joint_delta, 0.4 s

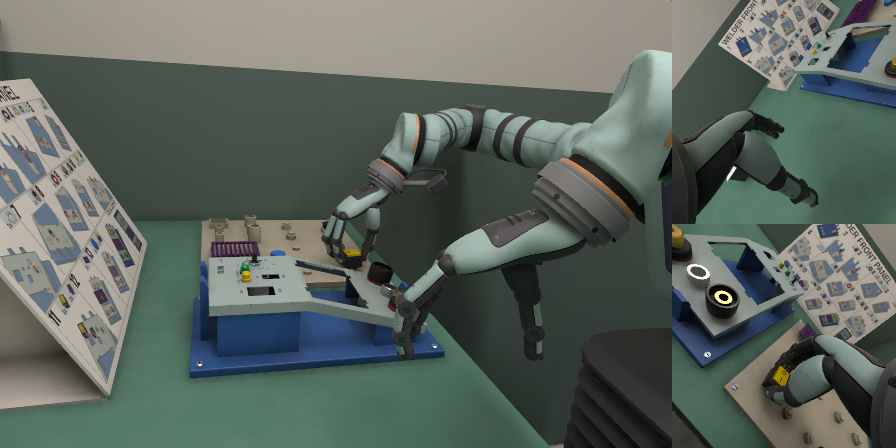R joints 64 90 -40 129 87 -74 70, 523 -256 27, 0 1 -100, 97 24 0, 25, tips 13 21 105, 20 59 105, 5 58 105. L joints 120 76 -83 132 97 -87 105, 503 132 104, 0 0 -100, -99 15 0, 81, tips 13 10 103, 17 -88 105, 3 -88 105. Torso joints 103. Base. Camera 661 447 294, -15 -94 -29, -99 13 7

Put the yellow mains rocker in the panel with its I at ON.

R506503502500511495499484t501518495i499490498m500490497 Lt500501500i500500500m500500500
